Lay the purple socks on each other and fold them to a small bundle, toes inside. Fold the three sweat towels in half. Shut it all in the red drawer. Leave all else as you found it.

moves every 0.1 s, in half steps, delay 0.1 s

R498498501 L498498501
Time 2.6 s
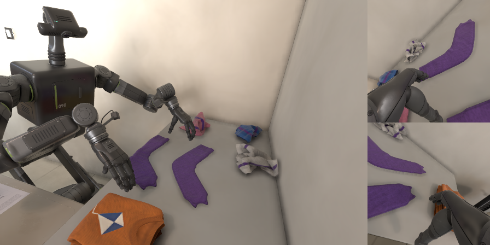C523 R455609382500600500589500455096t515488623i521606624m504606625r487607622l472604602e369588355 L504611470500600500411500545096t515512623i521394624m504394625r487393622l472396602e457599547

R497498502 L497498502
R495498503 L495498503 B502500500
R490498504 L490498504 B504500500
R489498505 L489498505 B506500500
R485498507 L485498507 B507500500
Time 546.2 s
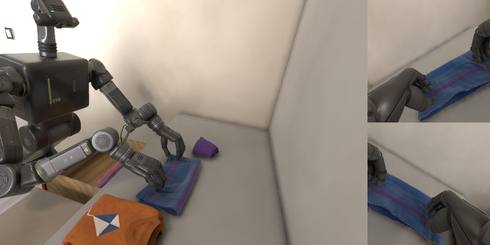C523 R487614384528596509593476471017t515531624i521562625m504562625r487563622l472565609e383606370 L500614424518595476407525529016t515469624i521438626m504438625r488437622l473436609e443607509

R553484482505500517500t500498500i500502500m500502500r500502500l500502500 L549482483505500517500t500501500i500498500m500498500r500498500l500498500e550436479
R555488480505500515500t500493500i500507500m500507500r500507500l500507500 L551486483505500517500t500507500i500493500m500493500r500493500l500493500e539440470
R551492481505500515500t500498500i500502500m500502500r500502500l500502500 L549490481505500515500t500502500i500498500m500498500r500499500l500498500
R543498483504500513500t500495500i500506500m500505500r500505500l500506500 L543498483504500513500t500506500i500494500m500494500r500495500l500494500
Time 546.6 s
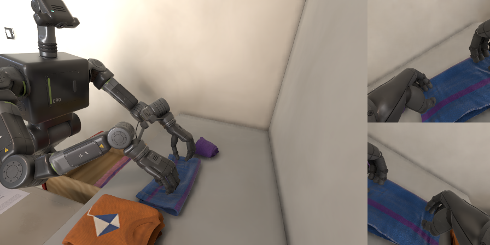C523 R498611380517598513595488470027t515526624i521568625m504568625r487568622l472570609e395596372 L510611421507598480405512529026t515474624i521433626m504433625r487432622l473430609e451595503

R540504486504500513500t500498500i500502500m500501500r500502500l500502500 L539504484504500513500t500502500i500499500m500498500r500499500l500499500
R536510487503500512500t500496500i500504500m500504500r500504500l500504500 L538510487503500512500t500505500i500496500m500496500r500495500l500496500
R534510488503500510500t500498500i500502500m500502500r500502500l500502500 L534512488503500510500t500502500i500498500m500498500r500498500l500498500
R528512490502500508500t500497500i500503500m500503500r500503500l500503500 L528514490502500508500t500503500i500497500m500497500r500497500l500497500
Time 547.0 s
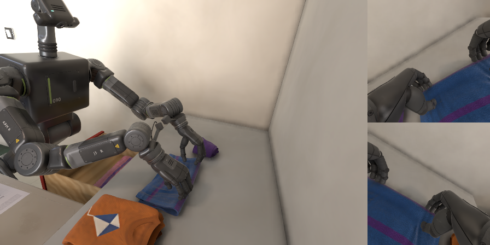C523 R505613377507598516595498470034t515522624i521572625m504571625r487572622l472574609e404588375 L518613418497599483405502530034t515478624i521429626m504429625r487428622l473426609e453588496

R522510491502500506500 L522510491502500506500
R513506494 L512506497501500504500
Lr500499500
hold
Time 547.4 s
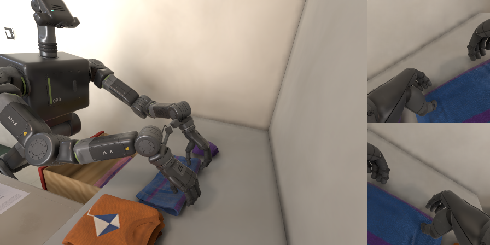C523 R510615376503598517596502471039t515520624i521574625m504574625r487575622l472576609e407584378 L522615416493599484405498530038t514480624i521427626m504426625r487426622l473424609e454585492

R496498501
hold
hold
hold
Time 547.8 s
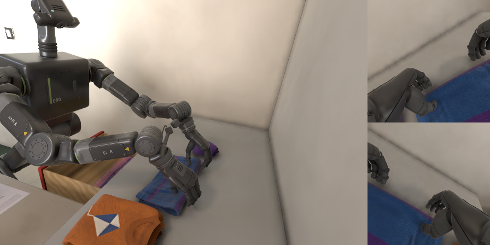C523 R509615376504598517596501470039t515520624i521574625m504574625r487575622l472576609e407584377 L522615416493599484405498530038t514480624i521427626m504426625r487426622l473424609e454585492

hold
R498502501 L498502501
R496506501 L498506501
R497508503 L498508501
R497508503 L496508501499500498500
R497510503 L496508501
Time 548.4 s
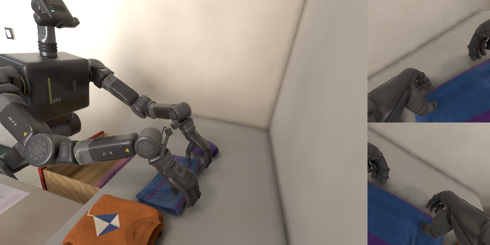C523 R509616376504598517596501470039t515520624i521574625m504574625r487575622l472576609e407585378 L522617416493599484405498530038t514480624i521427626m504426625r487426622l473424609e453586492

R494512502 L497510503
R494510502 L499510502
R496510501 L499512502
R496508501498500499500 L496510501499500498500
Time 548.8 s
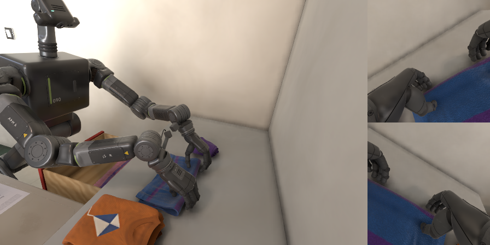C523 R509619376504598517596501470039t515520624i521574625m504574625r487575622l472576609e406586378 L522619417494599484405499530038t514480624i521427626m504426625r487426622l473424609e453587493

R496510501 L496510501
R494510502 L497510503t501501500
R498496501t500499500 L498496501
Rt500498501 L500496500
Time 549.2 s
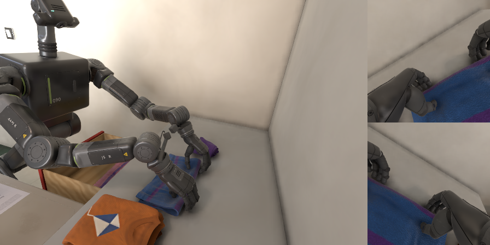C523 R508620376505599516596500470037t515522624i521574625m504574625r487575622l472576609e406587378 L521620417495599484405500530037t515479624i521427626m504426625r487426622l473424609e452588493

Rt500497501
Lt500502501
Rt500498500
hold
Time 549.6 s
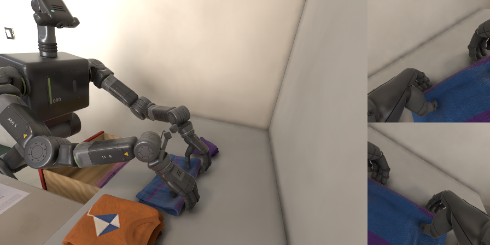C523 R509619376504599516596501470039t515520625i521574625m504574625r487575622l472576609e406587378 L522620416495599484405500530039t515480625i521427626m504426625r487426622l473424609e453588493

hold
R499502502 L498502501t501501500
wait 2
R499502502 L498502501
hold
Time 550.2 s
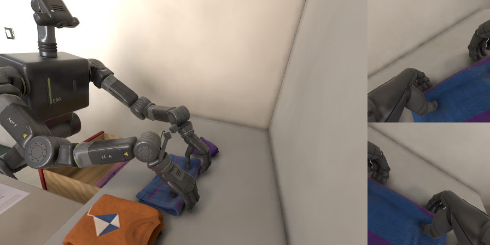C523 R509620376504599516596501470039t515520624i521574625m504574625r487575622l472576609e406587378 L522620417495599484405500530039t515480625i521427626m504426625r487426622l473424609e453588493

R499504502t500498500 L498502501
hold
Rt500501500i500499500r500496500l500496500 L496504501t500498500i500502500r500504500l500504500
R496502501t501508499i500495499m500498499r500494500l500494500 Lt500491499i500505499m500502500r500507500l500506500
R494504502t500504500i500495500m500496500r500496500l500496500 L494502502t500496500i500504500m500504500r500504500l500504500
R494504502t500504500m500496500 L494502502t500494499i500503499m500502500r500504500l500504500
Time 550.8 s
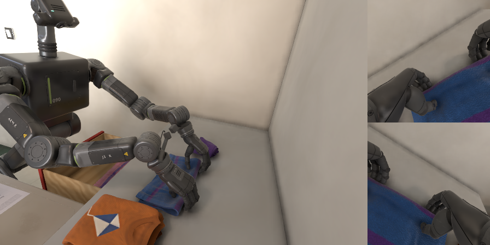C523 R508620376504599516596501470033t515523624i521570625m504572625r487570622l472571609e406587378 L521620417494599484405500530032t515476624i521430625m504428625r487431622l473429609e452588493

R494502502t500505499i500498500m500499500r500497500l500497500 Lt501487497i500507499m500504499r500503500l500503500
R494504502t501515497i499493498m500497499r500496500l500496500 L496504501t502478494i500512497m500506498r500504500l500504500
R494504502t502522494i499489497m500495498r500496500 L494502502t502480494
R494502502r500497500 Lt501486496i499508498m500505499r500503500l500503500
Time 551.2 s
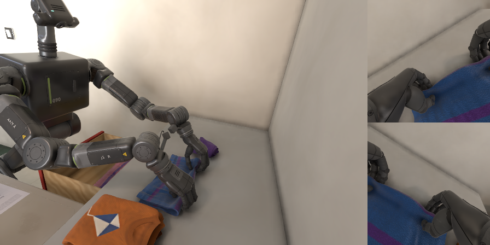C523 R507620376504599516596501470017t516534622i521564624m504568624r487566622l472568609e405588377 L520620417495599484405500530008t517460620i521439623m504434624r487434622l473432609e452589493

R495502504t501513496i500493498m500495499r500497500l500497500 L494500502t500492498i499506499m500504500r500504500l500504500
Rt500508498i500493499m500496500r500496500l500496500 L495502504i499507499
R492502502m500496500 L493502504t501492497i500508498m500504500r500504500l500504500
R492502502t500508498i500492499m500496500r500497500l501497500 Lt501491497i500509498m500504500r500504500l500503500
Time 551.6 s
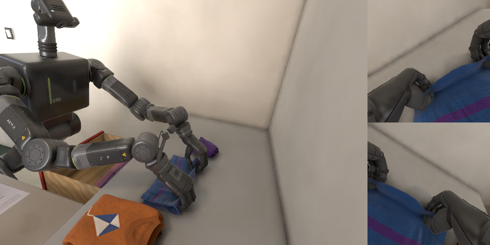C523 R507620377505599516596500470006t517542620i521561624m504564624r487562622l472564609e404589377 L520621417495599484405500530004t517458620i520440624m504437624r487438622l473437609e452590494

R492504502t500508497i500491498m500495499r500497500l500497500 L494502502i500509497m500504499l500503500
Rt500509497m500495499r500497500l500497500 L494504502t500490496i500510497m500504499r500503500
R492506502t500510497i500490497m501494499r500497500l500497500 L492504502t500489496m500504499l499502500
R492506502t500510496 L492504502r500502500
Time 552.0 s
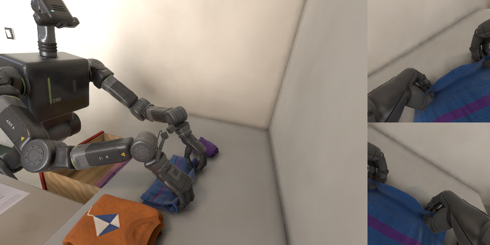C523 R506620377505599516596500470004t517542621i521561625m504562624r487559622l472561609e404590377 L519621417495599484405500530003t517457621i521440624m504439624r487442622l473440609e452591495

R492506502t500510496i499489497r500498500l500498500 L492504502i499511497l500502500
Rt500511496m500494498r500498500l500498500 Lt500489496m500504499r500502500
hold
Ri500488496m500494498r500498500 Lt500488495i499512496m500504499r500502500l500501500
Rt500512495m500493498l500499500 Lm501505499l500502500
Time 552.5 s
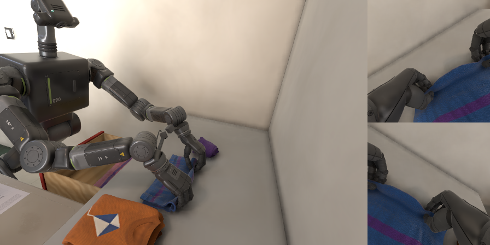C523 R506620377505599516596500470003t517543621i522560625m504562625r487556622l472558609e403590377 L519621417495599484405500530002t517457621i521440625m504440625r487444622l473442609e452591495

hold
R496506501t500512495i499488496l500499500 Lt500487495i500513496
Lm500505498r500501500
hold
Rt500513495r500499500l500499500 Li499513496r500502500l500501500
R496504501 Lt500486494
R494496502 L496496501m500505498
R494486502i499487496m501493498 L494484502i499514495
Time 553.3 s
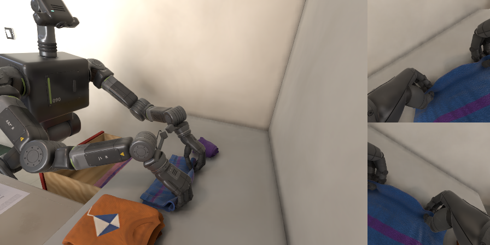C523 R506620377505599516596500470003t517543621i521560625m504561625r487555622l472557609e403590377 L519620417495599484405500530002t517457622i521441626m504441625r487445622l473444609e452591495

R494472502 L494470502m501505498
R494458502r500499500l500499500 L494456500498500501500t500485494m501505498r500501499
R495452504502500499500t500514494i499487495m500493497r500498500 L494452502l499501500
R495454504 L494452502
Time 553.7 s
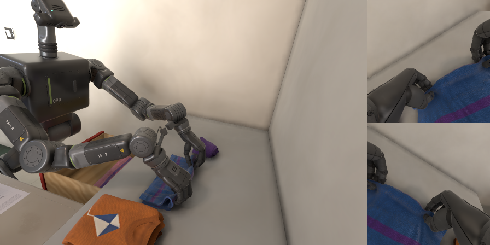C523 R505615377504599516596501470002t517542622i521559625m504560626r487555622l472556609e404588375 L518615417495598483405500530001t517458622i522441626m504443624r487446622l473444609e453589495

R497460503i499487495l500499500 L495460504r500501500
R497466503 L496466501t500484493
R497480503 L496480501
Rt500515494 L496490501
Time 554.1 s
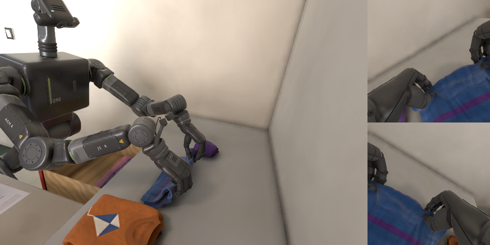C523 R505607378504598517596501470002t517542622i521559625m504559625r487553622l472555609e405586375 L517608418495598483405500530001t517457622i522441626m504443624r487447621l472445609e454587495

hold
hold
Ri499486495
R498492501 L499494502
R498480501e502484508 L499480502e493486492
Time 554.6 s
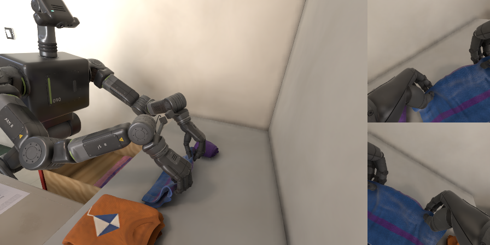C523 R505607378504598517596501470002t517543622i521559626m504559625r487553622l472555609e405586375 L517607417494598483405500530001t517457622i522441626m504443624r487448621l472445609e454587495

R498464501m501493497e501466516 L498462501e485468486
R497448503499500498500e500450521 L498448501e480454481
R495440504e500442521 L496442501e480446481
R497444503m500493497e501440518 L496444501e483446484
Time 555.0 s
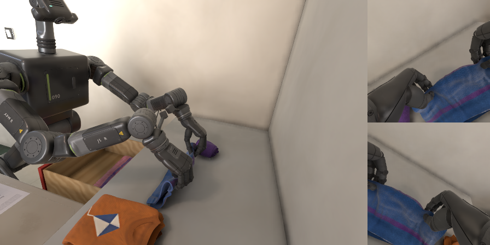C523 R505599378505598517596500470002t517543622i521559626m504559625r487553622l472555609e405577378 L517599418495598483405500530001t517457622i522441626m504443624r487448621l472445609e451579492

R498452501e501442518 L498450501499498498500e484448488
R500458500e499444517 L501458502e485450492
R499456502e500442515 L500456500500500500500e486446489
R498456501e500444515 L499456502e486446489
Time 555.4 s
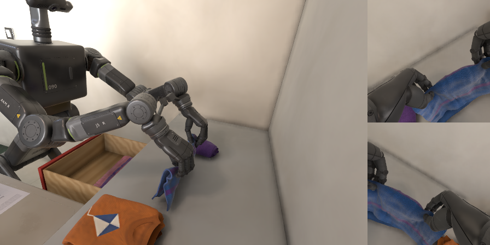C523 R505589378505598517596500471002t517543622i521559626m504559625r487553622l472555609e404566381 L517589417495598483404501529001t517457622i522441626m504443624r487448621l472445609e448568490

R498454501e500444515 L499454502e486446489
R498454501e502444514 L498456501e488448489
R499456502e502446514 L498458501e488450489
R498464501e500450515 L499464502e486452489
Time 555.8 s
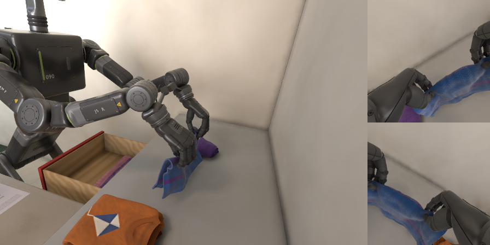C523 R505581378505598517596500470002t517543622i521559626m504559625r487553622l472555609e404556383 L517581417495598483404500529001t517457622i522441626m504443624r487448621l472445609e445558488

R498476501501502502500e500458515 L498474501e486462489
Re503478510 Le491480490
hold
L499498502500500500500
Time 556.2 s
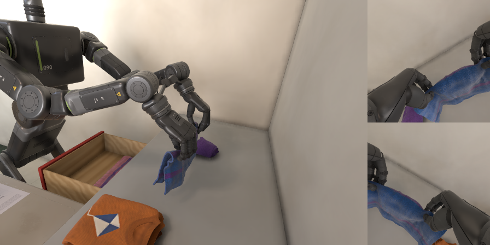C523 R505577378504598517595501470002t517543622i521559626m504559625r487553622l472555609e404551385 L517577417495598483404500529001t517457622i522441626m504443624r487448621l472445609e443554486

hold
hold
hold
hold
